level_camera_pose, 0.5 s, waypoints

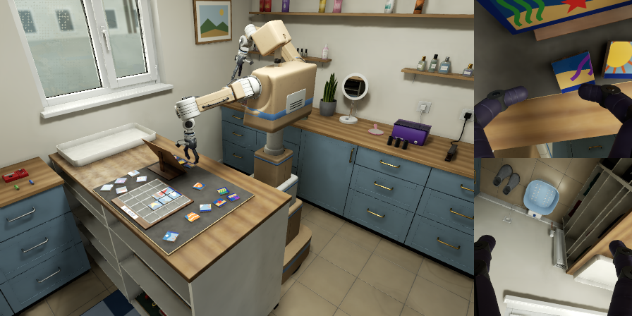R -9 428 1974, -28 96 10, -32 0 -95, 126, tips 0 -74 146, 0 74 147. L -258 777 1415, 1 100 0, -62 0 78, 52, tips 0 35 133, 0 -34 134. Base. Camera 1675, 0 47 88, 100 0 0
R498607743472596510468500405126t500500500i500500500 L435694604501600500438500578052t500500500i500500500 B500500500

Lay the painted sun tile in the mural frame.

R498607743472596509468500405126 L417698620500600500441500581052i500499500
